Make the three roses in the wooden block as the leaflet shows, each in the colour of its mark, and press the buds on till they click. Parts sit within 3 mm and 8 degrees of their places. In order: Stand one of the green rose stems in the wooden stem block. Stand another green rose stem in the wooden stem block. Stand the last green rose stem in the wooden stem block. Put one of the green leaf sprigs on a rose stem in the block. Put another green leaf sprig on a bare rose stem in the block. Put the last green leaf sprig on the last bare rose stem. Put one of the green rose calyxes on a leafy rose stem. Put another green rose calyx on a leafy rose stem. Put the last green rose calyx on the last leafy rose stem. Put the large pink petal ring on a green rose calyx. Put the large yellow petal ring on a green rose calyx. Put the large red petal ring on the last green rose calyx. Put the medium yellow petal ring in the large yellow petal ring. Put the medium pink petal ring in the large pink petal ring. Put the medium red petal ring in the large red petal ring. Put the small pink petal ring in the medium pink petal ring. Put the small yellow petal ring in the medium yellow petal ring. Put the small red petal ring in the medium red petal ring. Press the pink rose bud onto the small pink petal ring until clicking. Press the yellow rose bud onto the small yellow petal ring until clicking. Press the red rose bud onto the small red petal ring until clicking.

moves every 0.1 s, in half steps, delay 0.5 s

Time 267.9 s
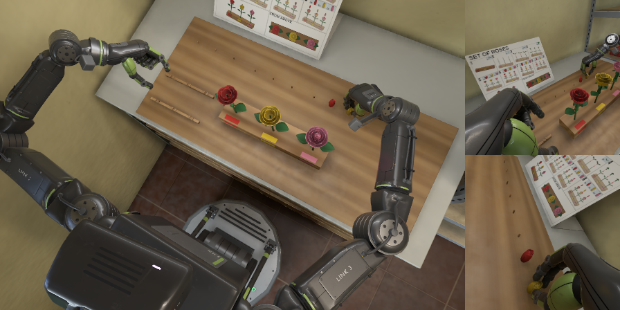C575 R559745338493600497465500594008t515533624i524557625m506555625r490540561l479539555e555689245 L423688348541584465427508432031t515485625i515421626m506456574r490460566l478461559e333671299

R463430489t501511497i498493498m500495498r500501499l500501499
R449424483500502500500e524460473
R439424481500504500500e522458474
R434426481i498492497r500501499l500501499e514464482
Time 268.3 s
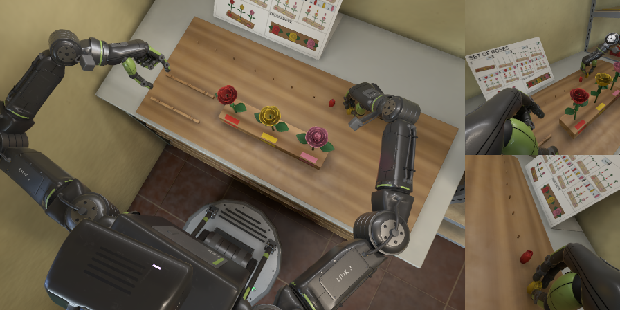C575 R559742338493600497465500594008t515533624i524557625m506554625r490541558l478540552e556687244 L424688348541584465427508432031t515485625i515421626m506456574r490460566l478461559e333671299

R434428481499502502500e508464490
R432430480499504502500e507460494
R430430480
R429432479500502500500
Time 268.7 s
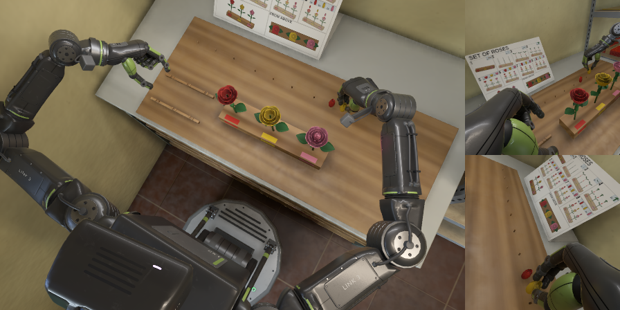C575 R548726335494600498467500594007t515534624i524557626m506554625r490542557l478541551e561679239 L423688348541584465427508432031t515485625i515421626m506456574r490460566l478461559e333671299

R428432481500502500500
R428436481499502502500
R426438480499502502500
R422442478500504500500
